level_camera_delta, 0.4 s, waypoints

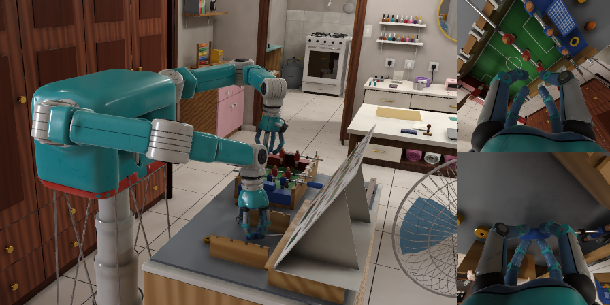R 97 632 1144, 9 98 -19, 82 -18 -54, 21, tips 0 -19 121, 20 0 123, 0 16 123, -15 0 122. L 158 520 1520, -1 100 1, -37 1 -93, 27, tips 0 20 123, 20 0 124, 0 -20 124, -20 0 123. Base. Camera 675, 1 33 94, 100 -4 0

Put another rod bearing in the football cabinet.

R407500497501500501485t500523486i463500471m500464471r533500473 L500500500i500500500m500500500r500500500 B500500500
